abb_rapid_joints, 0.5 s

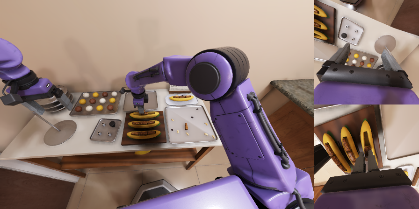R joints 136 -13 26 80 7 -66 155, 531 -14 102, 0 0 -100, 97 -24 0, 13. L joints 168 16 0 98 7 -84 27, 480 320 265, 0 0 -100, 0 100 0, 94. Torso joints 676. Base. Camera 127 -17 590, 65 -15 -74, -22 -98 0
T_ROB_R: MoveAbsJ [136.0,-12.5,25.8,80.0,6.7,-65.6,155.4], vmax, fine, tool0;
T_ROB_R: g_MoveTo 13.2;
T_ROB_L: MoveAbsJ [168.5,16.4,0.5,98.4,6.9,-83.7,27.1], vmax, fine, tool0;
T_ROB_L: g_MoveTo 94.0;
Set_torso [676.3];
Set_base [0.0,0.0,0.0];

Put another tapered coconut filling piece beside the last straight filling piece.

T_ROB_R: MoveAbsJ [131.7,-16.5,25.8,71.9,8.5,-68.4,158.6], vmax, fine, tool0;
T_ROB_R: g_MoveTo 12.2;
T_ROB_L: MoveAbsJ [168.5,16.5,0.5,98.3,7.0,-83.8,27.1], vmax, fine, tool0;
Set_base [-0.1,0.0,0.0];
